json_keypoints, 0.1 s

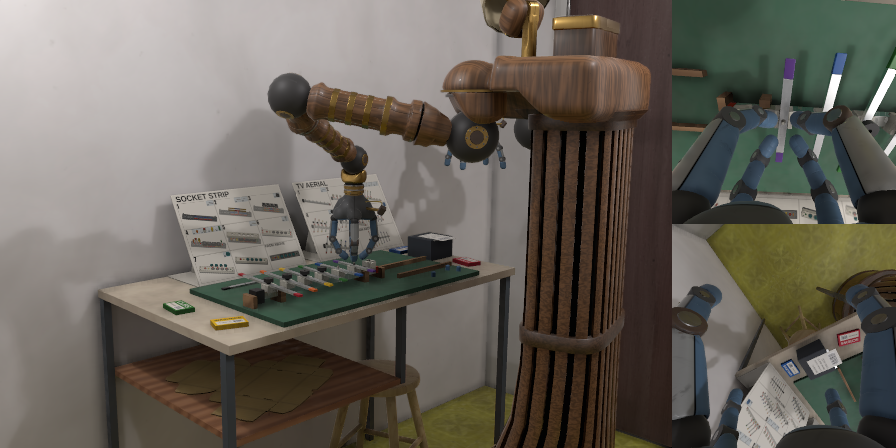R 451 -678 318, 0 0 -100, 0 100 0, 195, tips 0 -110 179, 109 0 179, 0 109 179, -109 0 179. L 516 75 103, 0 0 -100, -56 83 0, 30, tips 0 25 179, 25 0 179, 0 -25 179, -24 0 179. Base. Camera -612 1918 573, 53 -83 -17, -84 -54 0
{"right": {"points": [450.8, -677.9, 437.8, 450.5, -785.4, 317.6, 450.6, -570.0, 318.1], "thumb": [0.0, -109.6, 178.9], "index": [109.4, 0.0, 179.0], "middle": [0.0, 109.4, 179.0], "ring": [-109.4, 0.0, 179.0]}, "left": {"points": [516.1, 75.8, 223.0, 502.3, 96.1, 102.9, 530.4, 54.7, 103.1], "thumb": [0.0, 24.7, 179.0], "index": [25.0, -0.2, 178.6], "middle": [-0.1, -25.0, 178.9], "ring": [-24.4, -0.4, 178.8]}, "base": [0.0, 0.0, 0.000]}

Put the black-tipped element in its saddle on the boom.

{"right": {"points": [450.5, -678.0, 437.7, 450.4, -785.5, 317.6, 450.5, -570.1, 317.9]}, "left": {"points": [532.2, 87.9, 245.5, 515.7, 106.5, 125.4, 549.2, 68.9, 125.6], "thumb": [0.0, 25.0, 179.3], "index": [25.1, -0.2, 178.6], "middle": [-0.2, -25.1, 178.9], "ring": [-24.3, -0.4, 178.8]}, "base": [0.0, -0.1, 0.000]}
